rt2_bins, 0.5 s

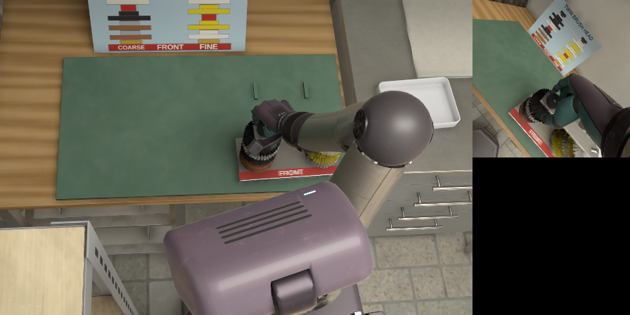R 408 9 207, -1 2 -100, 96 29 -1, 31, tips 15 16 125, 15 80 126, 6 44 74, -10 40 66, -22 39 59. Base. Camera -134 249 1411, 37 -13 -92, -15 -99 8

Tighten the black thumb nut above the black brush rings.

0 135 123 130 128 128 140 178 128 128 128 129 127 128 128 128 128 128 128 128 128 128 128 128 128 128
